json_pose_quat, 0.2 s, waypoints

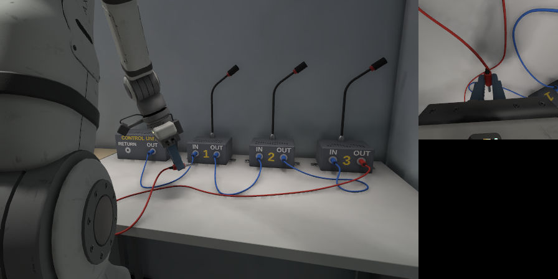R 521 -45 81, 12 -32 -94, 92 39 -2, 13. Camera -120 -154 288, 98 4 -22, 3 -100 -3
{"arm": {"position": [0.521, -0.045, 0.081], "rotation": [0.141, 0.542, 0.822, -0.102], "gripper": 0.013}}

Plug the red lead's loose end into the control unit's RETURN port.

{"arm": {"position": [0.590, 0.044, 0.077], "rotation": [0.154, 0.412, 0.894, -0.079], "gripper": 0.000}}
